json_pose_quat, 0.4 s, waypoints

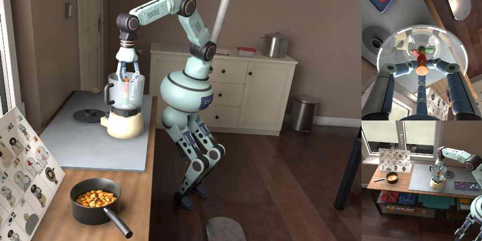R -55 -619 266, 1 -1 -100, 88 -48 1, 19, tips 0 -16 144, 15 8 144, -16 9 145. Base. Camera 931 -1665 694, -50 77 -39, 82 57 9
{"arm": {"position": [-0.055, -0.619, 0.266], "rotation": [0.005, 0.860, 0.511, 0.000], "gripper": 0.019, "thumb": [0.000, -0.016, 0.144], "index": [0.015, 0.008, 0.144], "middle": [-0.016, 0.009, 0.145]}, "base": [0.000, 0.000, 0.000]}

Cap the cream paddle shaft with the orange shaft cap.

{"arm": {"position": [-0.055, -0.620, 0.272], "rotation": [0.006, 0.858, 0.513, 0.000], "gripper": 0.035, "thumb": [0.000, -0.028, 0.145], "index": [0.025, 0.014, 0.145], "middle": [-0.026, 0.014, 0.146]}}
